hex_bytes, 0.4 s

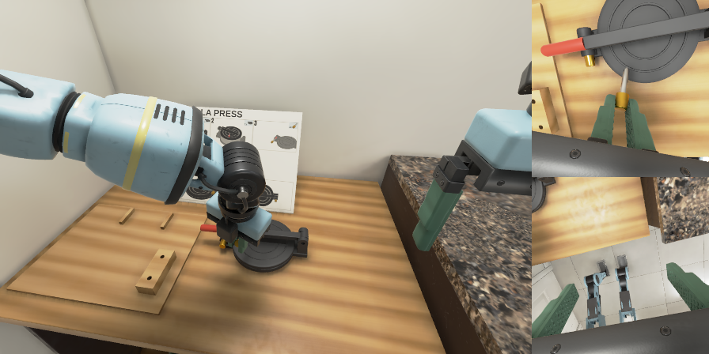R 215 183 156, 1 100 1, 99 0 -17, 110. L -59 404 344, -10 98 18, 86 18 -48, 15. Base. Head 8 34. Camera 1313, 0 56 83, 100 0 0

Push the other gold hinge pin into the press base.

800800800800800800000904A717E181EAF5607FFF800800800800800
